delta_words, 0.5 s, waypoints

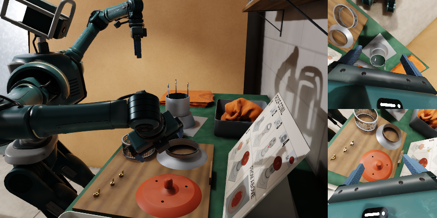R -18 303 573, 12 71 69, 86 -42 29, 110. L -125 120 1134, 0 100 0, -19 0 98, 110. Base. Camera 1311, -1 33 94, 100 3 0

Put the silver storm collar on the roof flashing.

R right 59 down 74 away 118 tipaway 8 cw 4 tipleft 20 L right 0 B500500500
